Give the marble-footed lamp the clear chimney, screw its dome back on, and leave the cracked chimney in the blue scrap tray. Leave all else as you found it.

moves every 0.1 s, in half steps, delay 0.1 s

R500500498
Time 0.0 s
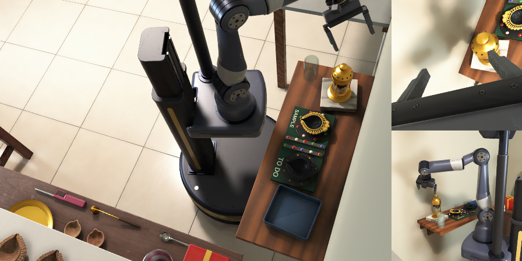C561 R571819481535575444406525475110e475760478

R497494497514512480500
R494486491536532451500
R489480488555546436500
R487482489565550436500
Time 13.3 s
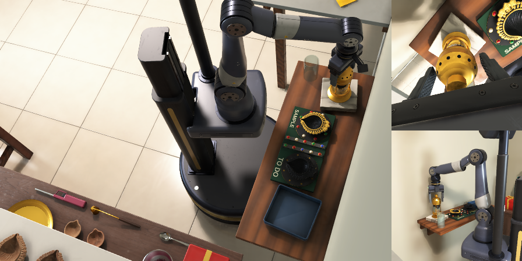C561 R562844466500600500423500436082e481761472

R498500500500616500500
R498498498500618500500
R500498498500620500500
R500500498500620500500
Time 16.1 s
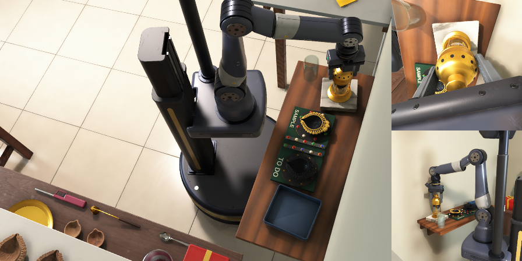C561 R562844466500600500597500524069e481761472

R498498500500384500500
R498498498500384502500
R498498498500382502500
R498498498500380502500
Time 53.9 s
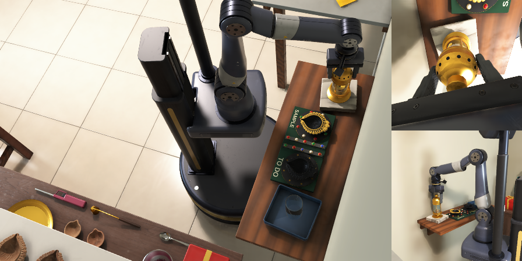C561 R561844465500600500401500513069e481761472

R498498500500594500500
R498498500500614500500
R498498500500616500500
R498498500500618500500
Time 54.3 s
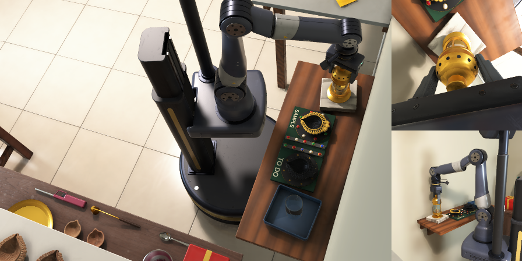C561 R561844465500600500430500571069e480761472

R500498500500618500500
R500498500500618500500
R500498500498618500500
R500498500498618500500
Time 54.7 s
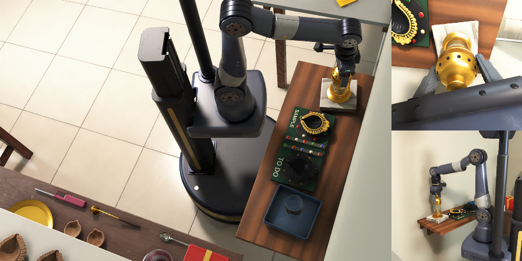C561 R561844466500600500510500599069e481761472

R500498500498618500500
R500498498498616500500
R500498498498616500500
R500500498498618500500
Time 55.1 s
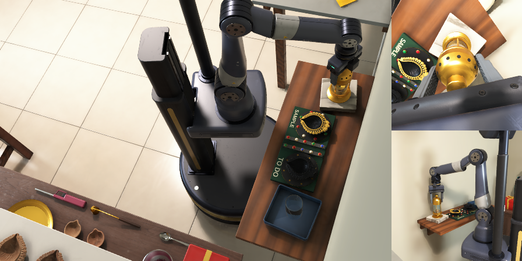C561 R561845466500600501589499546069e481761472

R500500498498620500500
R498500498498620500500
R498500498498618500500
R498500498498618500500
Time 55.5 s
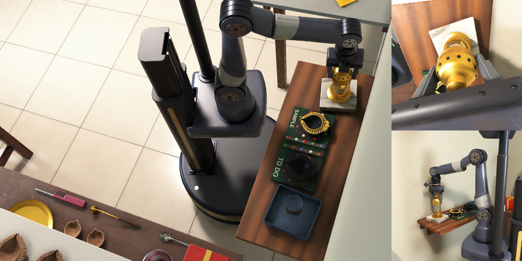C561 R561845466501600500596500470069e481761472

R498500498500610500500
R498498498500568500500
R498498498500524502513
hold
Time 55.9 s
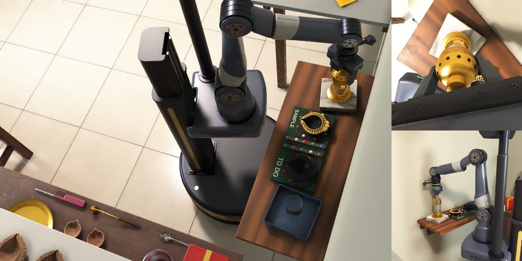C561 R561845466500600500559500419073e481761472

R500498500500500500500
R500500500
R500500500500492500500
R498500498500450500500
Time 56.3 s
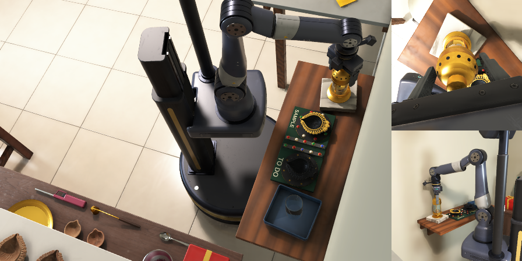C561 R561845466500600500561500421082e481761472

R498500498500408500500
R500498500500388500500
R500498500500384500500
R500500498500382500500
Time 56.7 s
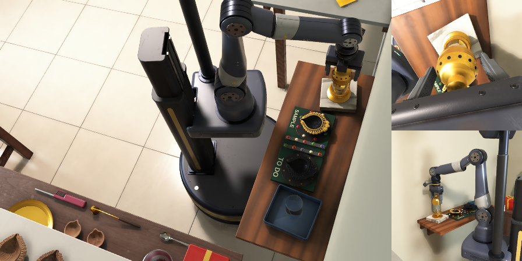C561 R561845466500600500597500474082e481761472

R498500498502382500500
R498500498502384502500
R500498500500384502500
R500500500500384500500
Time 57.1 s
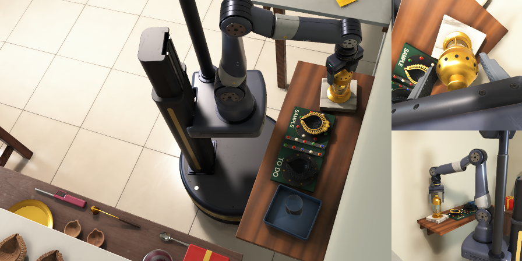C561 R561845465500600500575500566082e481761472

R500500500500382500500
R500500498500382500500
R500498498500382500500
R498498498500382500500
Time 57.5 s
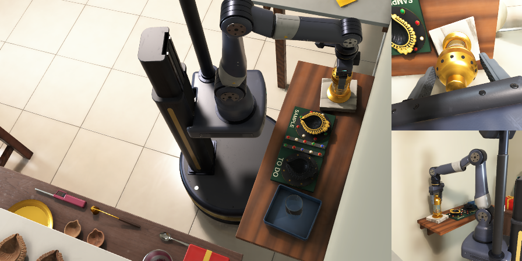C561 R561845465500600500497500600082e481761472

R498500500500382500500
R500500500500384502500
R500500500500384502500
R500500498502384500500
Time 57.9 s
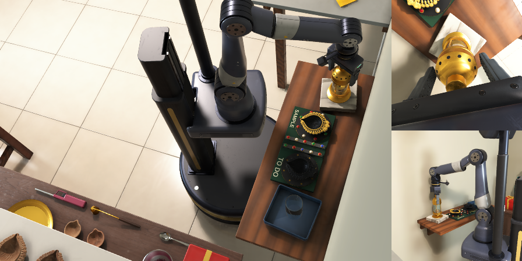C561 R561845466500600500428500570082e481761472

R498498498502392500500
R498498498500432500500
R500500500500474500500
R500500500
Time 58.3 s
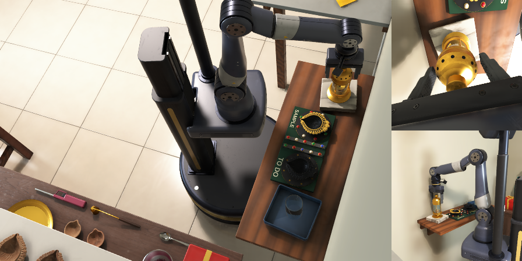C561 R561845465500600500401500514082e481761472

hold
R498498500500500500480
hold
R500500498
R500500498
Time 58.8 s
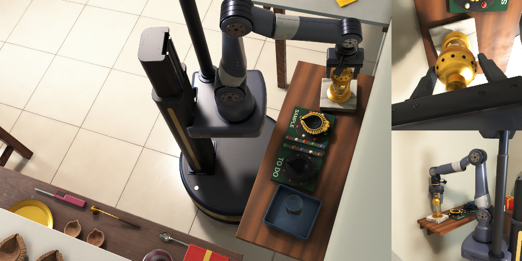C561 R561845466500600500401500513072e481761472

hold
hold
R498500498500508500500
R498500498500548500490
R500500498498592500500
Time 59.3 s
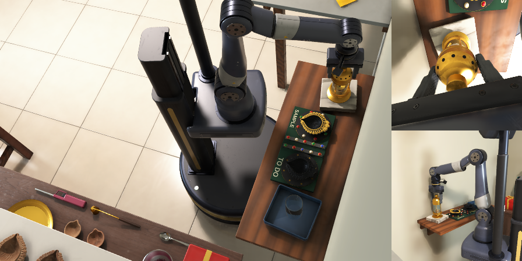C561 R561845466500600500404500528069e481761472

R498500498498614500500
R498500498498616500500
R498500498498616500500
R498500498498616498500
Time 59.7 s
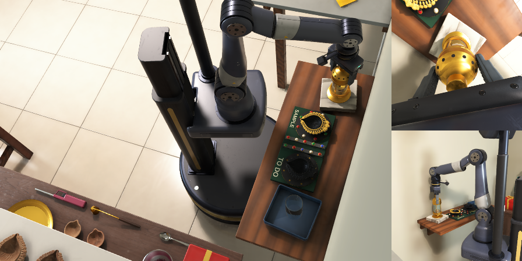C561 R561845466500600500449500586069e481761472

R498502498498616498500
R498502498498616500500
R498502500498616500500
R498502500498616500500
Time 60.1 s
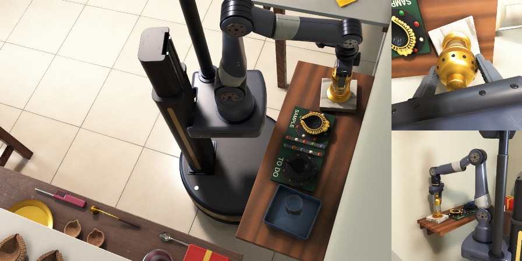C561 R561845465500600501542499591069e481761472

R498502500498616500500
R498502500498614500500
R498504500498614500500
R498504500498614500500
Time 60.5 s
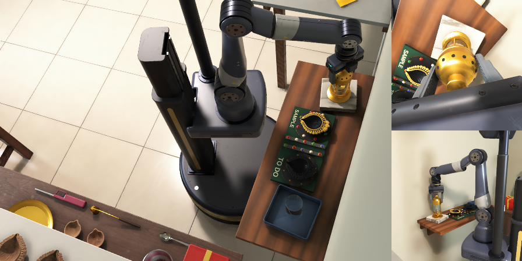C561 R561845465501600501597499526069e481761472

R498504500498614502500
R498504500498616502500
R498504500498616502500
R498504500500608502500
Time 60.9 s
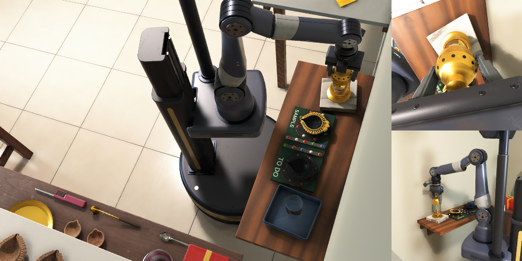C561 R561845465501600500588499453069e481761472

R500504500500568500500
hold
R498504500
R498504500500504500500
R498504500500504500521
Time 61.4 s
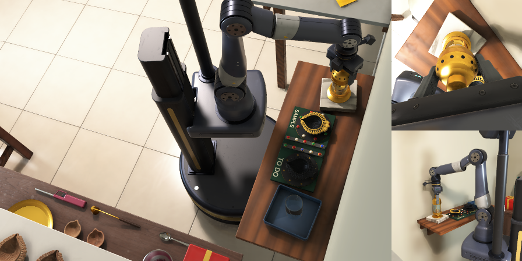C561 R561845465500600500563500423069e481761472

hold
hold
hold
R500494498
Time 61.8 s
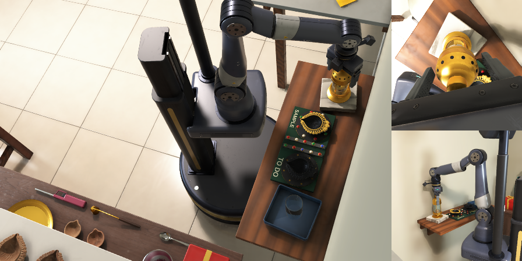C561 R561846466500600500562500422090e481761472

R500470498
R498442500
R494422501
R488414501499496496520
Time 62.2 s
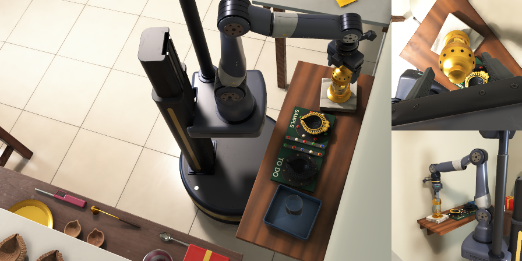C561 R561837466500600500562500422090e479760472

R484424500495478479500
R482440500491458459500
R474448502486448448500
R467450501479446445500
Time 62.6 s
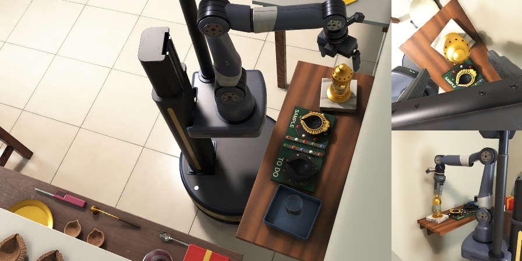C561 R557821466527596497577477441110e457760474

R467452501474450447500
R470456503473456453500
R482472502483474471500
R494490499493490489500
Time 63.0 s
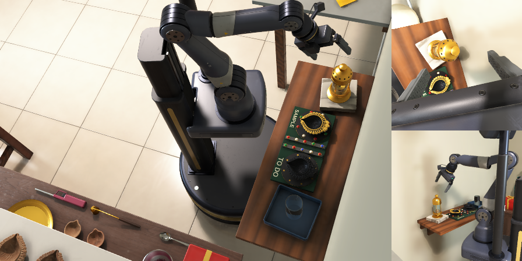C561 R550812467558581495577443472110e432766476

hold
hold
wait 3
R502500500
hold
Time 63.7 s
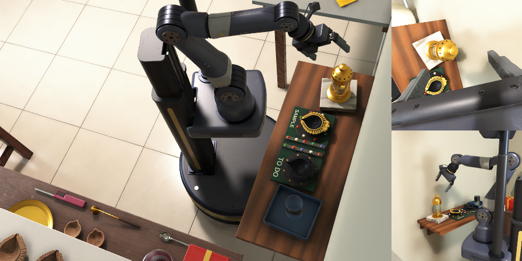C561 R550812467559581495577442473110e432766477

hold
hold
hold
hold
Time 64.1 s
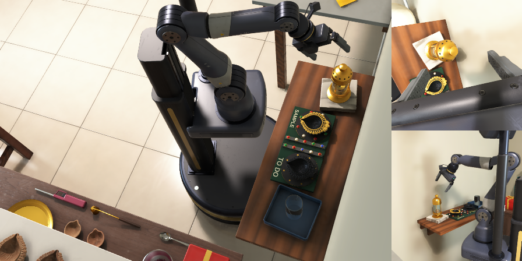C561 R551812467559581495577442473110e432766476

hold
hold
hold
hold
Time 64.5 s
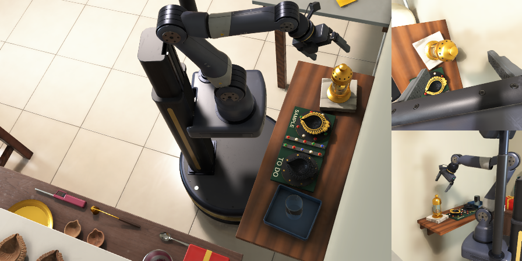C561 R551812467559581495577442473110e432766476

done
